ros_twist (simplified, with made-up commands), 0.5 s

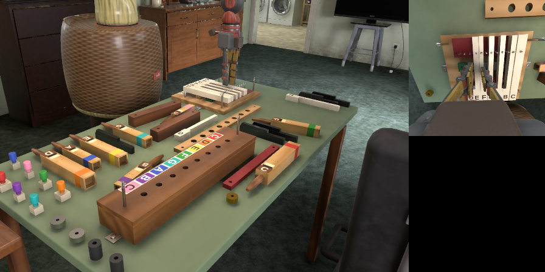R 485 36 72, 0 0 -100, -27 -96 0, 19. Base. Camera 853 -1209 468, -31 84 -44, 93 36 3

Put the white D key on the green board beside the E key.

twist: {linear: {x: 0.005, y: -0.180, z: 0.074}, angular: {x: 0.00, y: 0.00, z: 0.93}}
gripper: {position: 0.043}
cmd_vel: {linear: {x: 0.000, y: 0.000}, angular: {z: 0.000}}
